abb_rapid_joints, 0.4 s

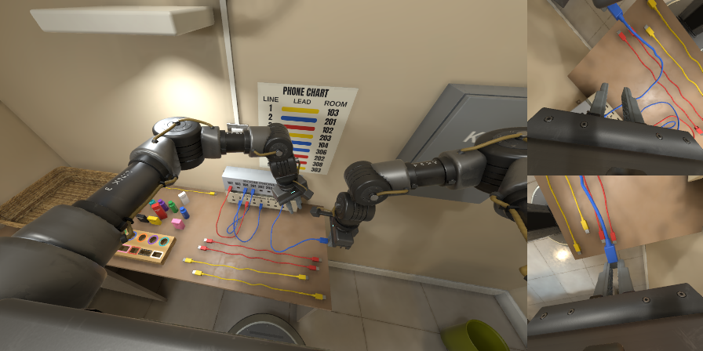R joints 93 27 -116 121 -67 -10 94, 417 -189 986, 0 0 -100, 100 -5 0, 10. L joints 86 2 -95 82 -68 3 21, 508 -59 1030, -5 -29 -96, -53 82 -22, 25. Torso joints 876. Base. Camera 130 10 1573, 69 9 -72, 12 -99 0
T_ROB_R: MoveAbsJ [92.8,26.5,-115.9,120.7,-67.0,-10.2,94.4], vmax, fine, tool0;
T_ROB_R: g_MoveTo 10.4;
T_ROB_L: MoveAbsJ [85.7,2.3,-95.4,82.0,-67.9,2.5,21.1], vmax, fine, tool0;
T_ROB_L: g_MoveTo 24.7;
Set_torso [875.8];
Set_base [0.0,0.0,0.0];

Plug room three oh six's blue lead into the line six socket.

T_ROB_R: g_MoveTo 0.4;
T_ROB_L: MoveAbsJ [80.3,5.7,-88.8,87.4,-65.4,1.1,35.9], vmax, fine, tool0;
Set_base [-0.1,0.0,0.0];
